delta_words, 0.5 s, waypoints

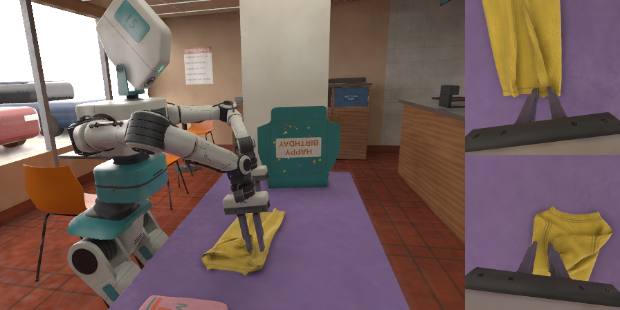R 50 496 873, 17 99 -3, -94 17 29, 28. L 74 506 1192, 13 99 -2, -95 13 30, 26. Base. Camera 529, -1 23 97, 100 4 0

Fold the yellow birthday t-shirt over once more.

R right 24 up 32 near 6 tipaway 0 L right 24 up 32 near 7 tipaway 0 B500500500
